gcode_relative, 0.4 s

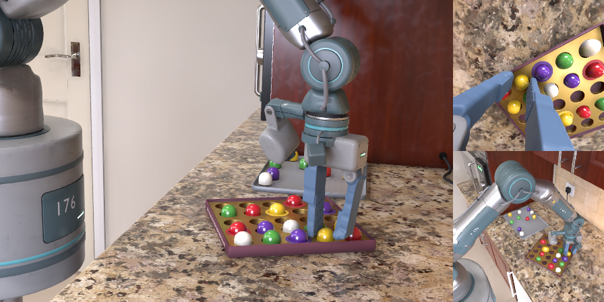R 619 -52 27, -1 0 -100, -95 32 1, 29. Camera 727 -976 361, -26 94 -23, 96 27 2

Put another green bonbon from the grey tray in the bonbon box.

G91 G1 X-9.6 Y36.5 Z39.4 A0.1 B-0.2 C1.9 S29.3
